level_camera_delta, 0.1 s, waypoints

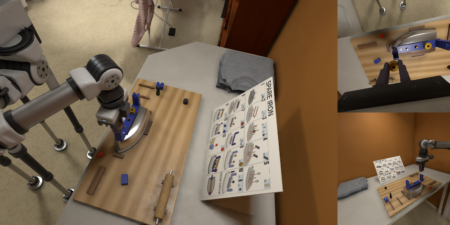R -122 554 351, 1 100 -1, 23 0 97, 24. Base. Camera 752, 6 80 60, 100 -7 0

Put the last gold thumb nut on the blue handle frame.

R503515542500450500490 B500500500
